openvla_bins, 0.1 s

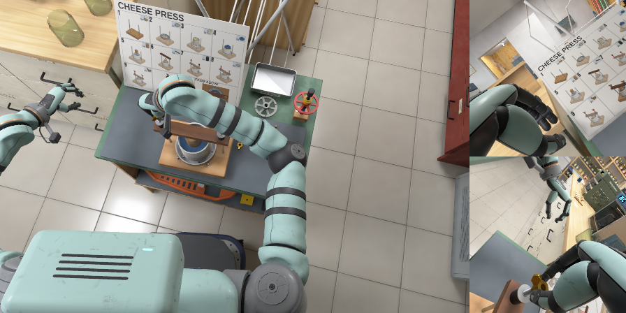R -211 -110 885, 1 29 96, -89 -43 13, 6, tips 13 26 104, 13 52 106, 6 38 55. L -455 -165 955, 30 -7 95, -23 96 15, 15, tips 13 -25 104, 18 -53 105, 4 -53 105. Base. Camera 1069, 0 -29 -96

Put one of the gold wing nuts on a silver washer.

128 129 128 129 127 128 0 128 128 128 128 128 128 128 128 128 128 128 128 128 128 128 49 128 128 128 128 128 128 128 128 128 128 128 128
